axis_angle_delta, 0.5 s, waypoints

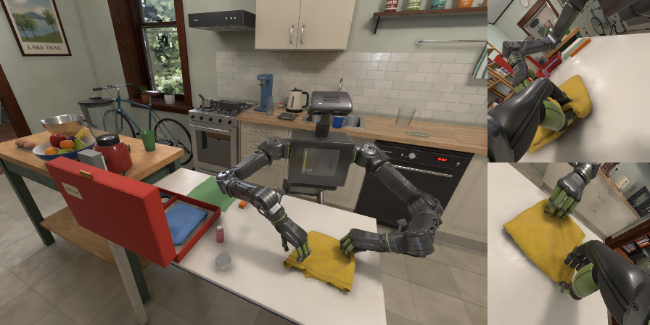R 519 -121 846, 2 3 -100, 33 94 4, 36, tips 14 21 124, 22 72 126, 3 72 126, -13 71 122, -28 74 109. L 461 74 826, -13 -35 -93, 31 87 -38, 3, tips 15 -35 124, 21 -52 126, 6 -52 126, -13 -45 120, -28 -49 109. Base. Camera 1088 -211 1469, -88 -14 -45, -17 99 1

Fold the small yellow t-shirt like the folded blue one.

right position: -0.1 0.0 -2.0; rotation: -0.83 0.56 -0.02 0.2; gripper: 3.4; thumb: 0.1 0.1 0.1; index: -0.1 -0.1 0.0; middle: 0.1 -0.1 -0.1; ring: 0.0 0.0 0.0; little: -0.1 -0.1 0.1
left position: 0.0 0.0 0.0; rotation: -0.81 -0.12 0.57 0.1; gripper: 0.0; thumb: 0.6 -4.2 -2.4; index: -0.4 2.8 -1.6; middle: -0.2 1.4 -0.8; ring: 0.1 0.3 -0.2; little: 0.0 -0.1 0.0
base: 0.0 0.0 0.0
